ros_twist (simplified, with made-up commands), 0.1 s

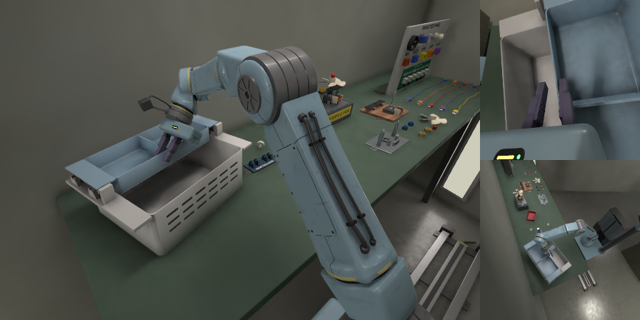R 604 77 1045, -18 70 -69, 97 25 0, 20. Base. Camera 63 280 1387, 64 -54 -55, -64 -77 0

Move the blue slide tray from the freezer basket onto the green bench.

twist: {linear: {x: 0.000, y: 0.000, z: 0.000}, angular: {x: 0.00, y: 0.00, z: 0.00}}
gripper: {position: 0.001}
cmd_vel: {linear: {x: 0.000, y: 0.000}, angular: {z: 0.00}}
